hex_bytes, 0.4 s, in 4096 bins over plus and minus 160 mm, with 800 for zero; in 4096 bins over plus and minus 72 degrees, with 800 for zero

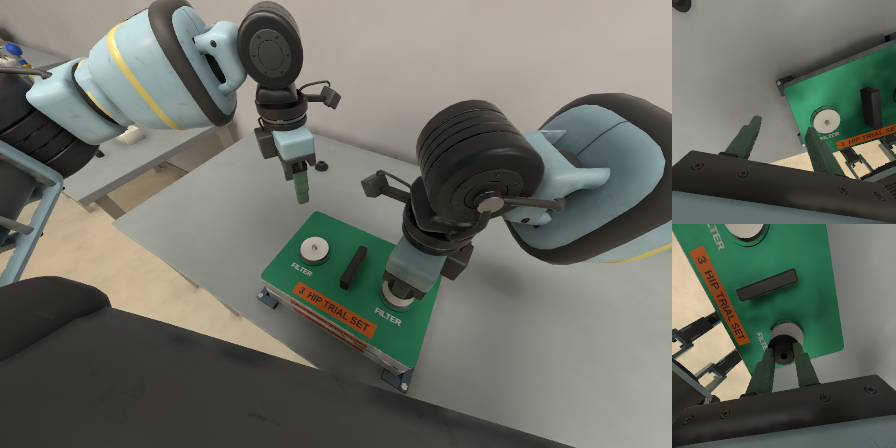R 104 313 145, 1 100 0, 57 0 82, 26. L -75 280 321, -1 100 0, 43 0 -90, 61. Base. Camera 1288, 0 78 63, 100 0 0

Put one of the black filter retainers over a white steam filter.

80783D8E8800800800FDF800800800800800800716800800800
